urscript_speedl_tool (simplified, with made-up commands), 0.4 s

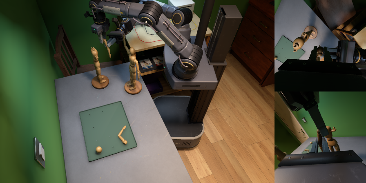R -186 813 1045, -51 5 -86, -79 36 49, 12. L -211 783 1054, 0 100 -1, 53 1 85, 21. Base. Camera 1088, 0 77 64, 100 1 0

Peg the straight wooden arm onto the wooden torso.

right: speedl(in_tool([0.001, 0.001, 0.000, 0.00, 0.00, 0.00]), a=5)
right: rq_move(134)
left: speedl(in_tool([0.000, 0.000, 0.000, 0.00, 0.00, 0.00]), a=5)
left: rq_move(255)
set_base([0.000, 0.000, 0.000])
